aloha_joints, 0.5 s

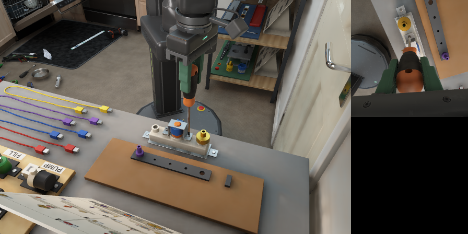R joints 11 45 63 -1 72 133, 629 -184 208, -1 -1 -100, 58 -82 0, 31. Torso joints 470. Camera 1055 -367 527, -70 24 -67, 33 94 0
[0.200, 0.784, 1.103, -0.010, 1.263, 2.328, 0.29, 0.470]

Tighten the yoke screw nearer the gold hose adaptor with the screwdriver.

[0.199, 0.773, 1.106, -0.014, 1.266, 1.678, 0.20, 0.470]
